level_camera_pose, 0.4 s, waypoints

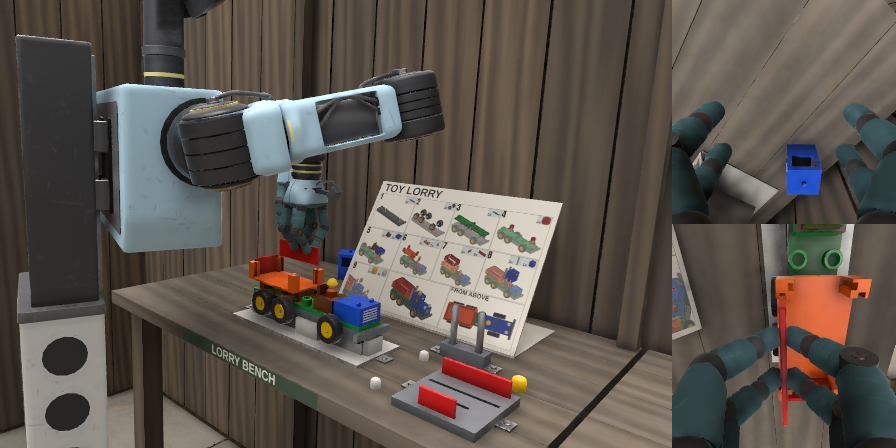R -54 236 1054, -1 100 0, -70 -1 -72, 0, tips 19 -8 130, 19 7 131, -19 7 130, -19 -7 130. L -104 229 1354, 0 100 0, 11 0 99, 87, tips 18 52 131, 19 -52 131, -19 -51 131, -19 52 132. Base. Camera 389, 1 18 98, 100 -4 0
R486559513499600500430499428000t500500500i500500500m500500500r500500500 L474557589500600500511500599087t500500500i500500500m500500500r500500500 B500500500

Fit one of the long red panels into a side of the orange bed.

R487562514498600500430499428000t500524485i500465473m500465473r500535474
